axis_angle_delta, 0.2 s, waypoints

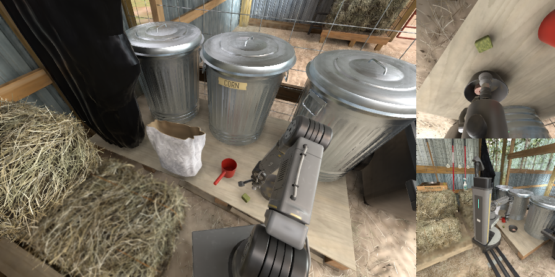R 434 -153 131, 5 -2 -100, 92 39 4, 40. Base. Head -6 48. Camera 18 144 1037, 66 -7 -74, -10 -99 0

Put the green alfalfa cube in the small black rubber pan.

position: -0.2 2.7 -2.9; rotation: 0.12 0.38 0.92 6.5
